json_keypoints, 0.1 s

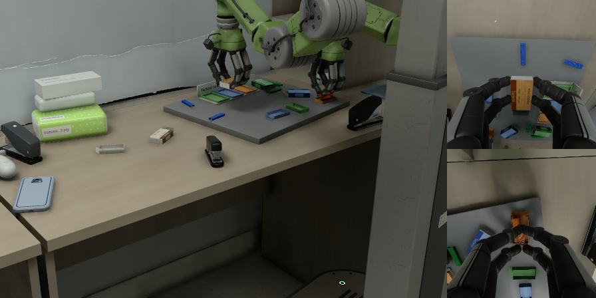R 307 -211 55, 0 0 -100, -98 17 0, 0, tips 18 -6 145, 18 8 145, -18 9 145, -18 -8 145. L 441 58 113, 0 -7 -100, 100 0 0, 32, tips 18 24 146, 18 -24 146, -18 -24 146, -18 24 146. Base. Camera -676 1314 625, 62 -68 -39, -74 -67 1
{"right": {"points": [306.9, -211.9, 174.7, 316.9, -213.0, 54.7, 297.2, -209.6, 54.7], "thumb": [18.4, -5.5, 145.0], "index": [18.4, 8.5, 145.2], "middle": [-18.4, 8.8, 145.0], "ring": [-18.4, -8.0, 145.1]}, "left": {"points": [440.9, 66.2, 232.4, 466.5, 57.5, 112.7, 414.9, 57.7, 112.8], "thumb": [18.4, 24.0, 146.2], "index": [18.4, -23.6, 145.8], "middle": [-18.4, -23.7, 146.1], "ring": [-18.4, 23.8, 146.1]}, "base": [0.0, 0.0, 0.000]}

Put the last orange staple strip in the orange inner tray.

{"right": {"points": [301.9, -217.0, 167.5, 311.8, -218.1, 47.5, 292.1, -214.7, 47.5], "thumb": [18.4, -0.9, 142.7], "index": [18.4, -0.7, 141.2], "middle": [-18.4, 0.5, 141.5], "ring": [-18.4, 0.4, 141.5]}, "left": {"points": [440.9, 66.2, 232.4, 459.0, 57.6, 112.7, 422.3, 57.7, 112.8], "thumb": [18.4, 16.9, 144.2], "index": [18.4, -12.1, 142.4], "middle": [-18.4, -11.1, 142.6], "ring": [-18.4, 11.2, 142.6]}, "base": [-0.2, -0.1, 0.000]}
